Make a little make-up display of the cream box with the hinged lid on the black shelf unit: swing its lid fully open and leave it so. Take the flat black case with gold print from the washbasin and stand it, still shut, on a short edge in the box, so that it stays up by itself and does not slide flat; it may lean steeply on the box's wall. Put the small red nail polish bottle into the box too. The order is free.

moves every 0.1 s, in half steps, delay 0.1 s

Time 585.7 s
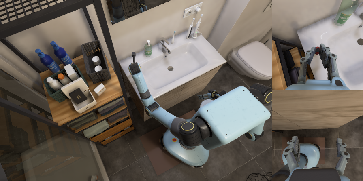C565 R633848395476586545589500546104e683795299 L482766420495577564600509497013e511781332

L570478417511536509500
L563472417509538508500
L559468416509540508500
L557464415504542507500
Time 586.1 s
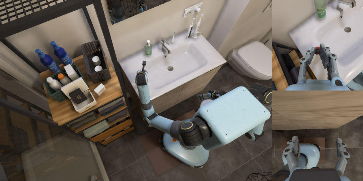C565 R633848395476586545589500546104e683795299 L496761402505571570595518474013e503785315

L551462410500540506500
L541458405495538504500
L529454400490536503500
L514446399486530502500
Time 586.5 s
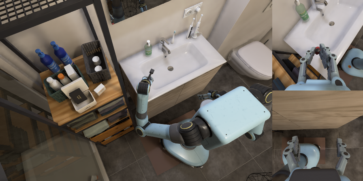C565 R633848395476586545589500546104e683795299 L506753383520573566583523449013e487774297

L502440401484522501500
L487434408481512500500
L476430413482504497500
L467426418484496495500
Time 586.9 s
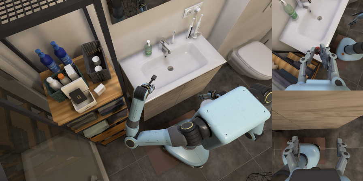C565 R633848395476586545589500546104e683795299 L505741363527580553575517436013e474750278

L460420422488488495500
L456418430492482494500
L452418436494480494500
L447416441496476495500
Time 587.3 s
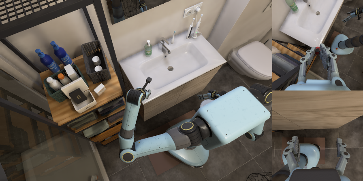C565 R633848395476586545589500546104e683795299 L497725347525583549581509443013e474726257

L442416445500472494500
L439420446502470493500
L437426447502470493500e527450453
L430434453502470493500e541432438
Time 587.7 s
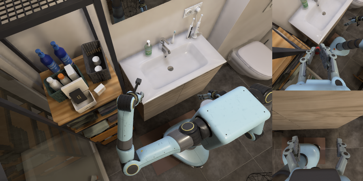C565 R633848395476586545589500546104e683795299 L485707335519583553591505460013e478715247

L425436457504468492500e548420440
L419440463504466492500e547422456
L410446470503464495500
L402456477501464496500
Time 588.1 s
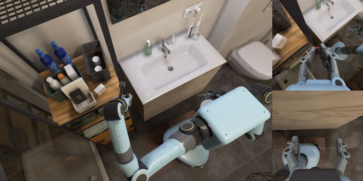C565 R633848395476586545589500546104e683796299 L469694327511580558598499482013e488697238

L400464482501466496500
L394474490501466497500
L392480497500466500500
L391488506499466503500
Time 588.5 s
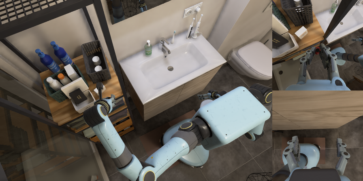C565 R633848395476586545589500546104e683796299 L448688324500580560600495506013e493683241

L392494512497468503500
L399500514497470505500
L413504516498474507500
L437506512498482507500
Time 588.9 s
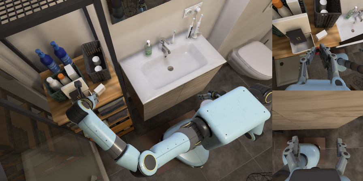C565 R633848395476586545589500546104e683795299 L428686326488581558597496525013e493675251

L461504508499488504500
L480502502
hold
hold
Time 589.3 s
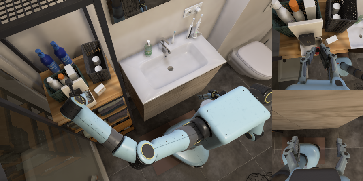C565 R633848395476586545589500546104e683796299 L419687328481581556594499534013e492672257

hold
L499512509
L496524514
L496536514
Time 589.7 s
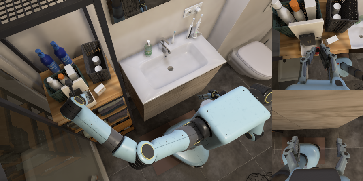C565 R633848395476586545589500546104e683796299 L419689329480581555594500534013e491673257

L497540509
L499542504
L500542500
L500536500
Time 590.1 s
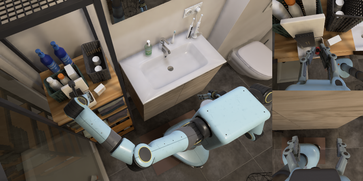C565 R633848395476586545589500546104e683796299 L418696331480581555594500534013e489677255

L500526500
L502518499
L502514499500500500511
hold
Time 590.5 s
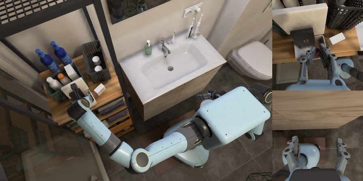C565 R633848395476586545589500546104e683796299 L418703331480581556594500534013e487684251

hold
hold
hold
hold
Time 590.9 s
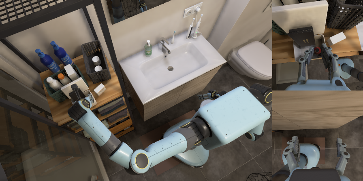C565 R633848395476586545589500546104e683796299 L418703330480581556594500534024e487684251

L503488495
L506474487
L510462480
L508454474500500500509
L509444470
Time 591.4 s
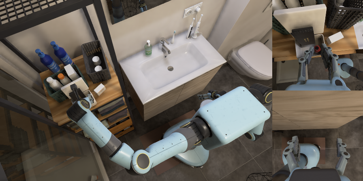C565 R633848395476586545589500546104e683796299 L419699328480581556594499534024e488682251

L512436467498500501521
L515430462
L516428459500500500519
L514436464
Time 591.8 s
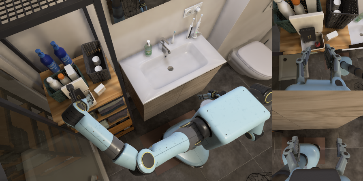C565 R633848395476586545589500546104e683796299 L422684320480581555594500534050e494673252

L510450472500500500506
L507468481
L503480489
L501492496
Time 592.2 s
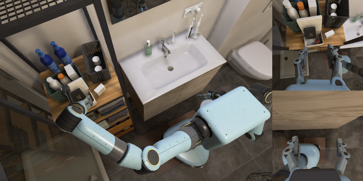C565 R633848395476586545589500546104e683796299 L424674314480581555594500534060e496670253

hold
hold
hold
hold
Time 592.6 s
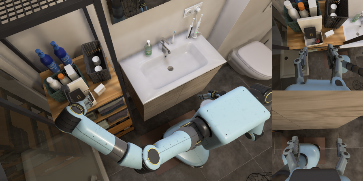C565 R633848395476586545589500546104e683796299 L424674314480581555594500534060e496669254

hold
hold
hold
hold
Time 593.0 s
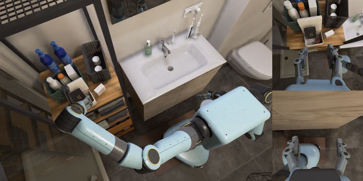C565 R633848395476586545589500546104e683796299 L424674314480581555594500534060e496669253

hold
hold
hold
hold
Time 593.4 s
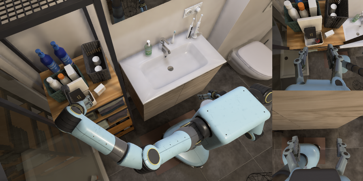C565 R633848395476586545589500546104e683796299 L424674314480581555594500534060e496669253

done
